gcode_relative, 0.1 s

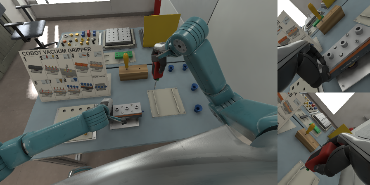R 433 -216 297, 0 1 -100, 100 -5 0, 35, tips 15 21 124, 24 71 125, 6 71 126. L 379 30 101, 0 0 -100, -98 17 0, 0, tips 18 -35 107, 19 -53 108, 7 -44 66. Base. Head -17 56. Camera 88 -22 673, 53 -17 -83, -30 -96 0

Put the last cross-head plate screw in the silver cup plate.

T1 G91 G1 X-5.3 Y20.8 Z-0.4 A0.3 B-0.1 C-0.3 S20.8
T2 G91 G1 X0.0 Y0.0 Z0.0 A0.0 B0.0 C0.0 S1.4
T2 M100 (thumb) 0.0 1.1 0.2
T2 M100 (index) 0.0 -1.0 0.0
